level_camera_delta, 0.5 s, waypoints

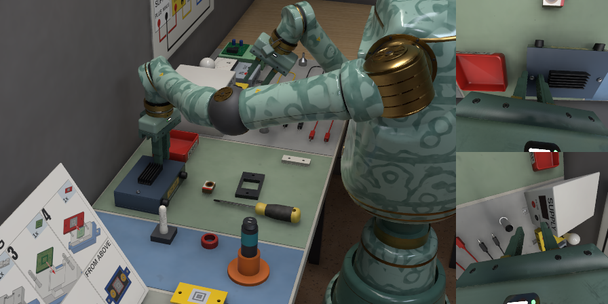R 74 756 1578, -48 87 14, -83 -50 26, 35. L -152 845 1351, -1 100 -1, -46 -1 -89, 19. Base. Camera 900, 0 52 85, 100 -1 0

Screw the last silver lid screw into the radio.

R500500500 L501499500501361500500 B500500500
